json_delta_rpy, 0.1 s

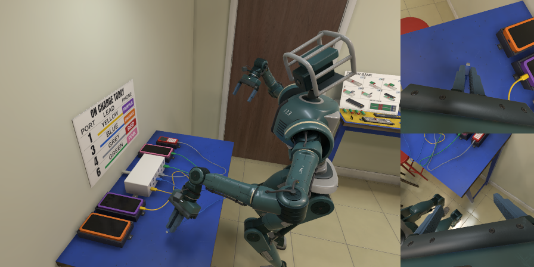R 338 -254 259, 37 44 -82, 77 -64 0, 110. L 489 549 65, 35 49 -80, 82 -57 1, 11. Base. Camera 289 1052 782, 18 -83 -52, -97 -24 4

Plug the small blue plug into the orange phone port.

{"left": {"position": {"x": 7.7, "y": 3.0, "z": 1.2}, "rotation": {"roll": -0.4, "pitch": -0.3, "yaw": -3.8}, "grip": 0.00}}
